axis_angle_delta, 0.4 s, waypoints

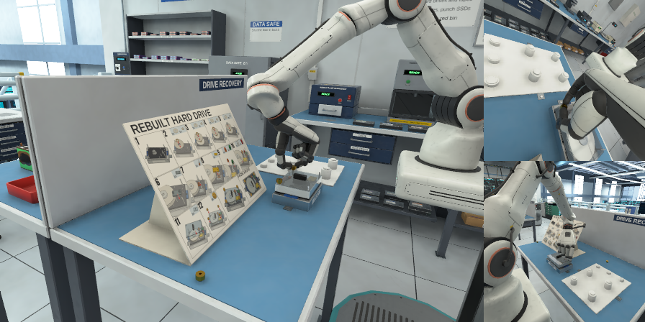R 486 181 56, -2 -3 -100, -64 -77 3, 2, tips 25 50 154, 25 83 156, 9 64 90, -14 59 80, -31 59 73. Base. Camera 218 1053 369, 45 -84 -31, -88 -48 4

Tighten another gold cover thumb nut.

position: 0.3 0.1 -0.1; rotation: 0.01 0.01 -1.00 47.6; gripper: 0.0; thumb: 0.2 1.8 -0.9; index: 0.4 -1.6 -1.0; middle: 0.0 0.0 -0.1; ring: 0.0 0.2 -0.1; little: 0.1 0.0 0.0
base: 0.0 0.0 0.0
